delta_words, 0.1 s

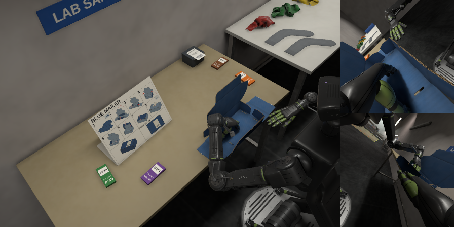R 550 1357 1039, -36 92 -16, -84 -39 -38, 29, tips 55 104 74, 27 143 97, 4 153 102, -17 142 101, -40 123 85. L 246 1321 974, 2 100 3, -80 3 -60, 96, tips 15 12 122, 21 -106 124, 4 -106 125, -13 -107 121, -28 -105 102. Base. Camera 2186, -5 76 65, 100 7 0

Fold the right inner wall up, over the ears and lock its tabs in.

R right 36 down 10 away 32 tipnear 1 cw 5 tipleft 1 open 1t500500500i500501499r500503496l500500500 L down 13 near 2 tipnear 1 ccw 1 close 7t504496501i500500500m498506502r500500500l499499500 B500500500
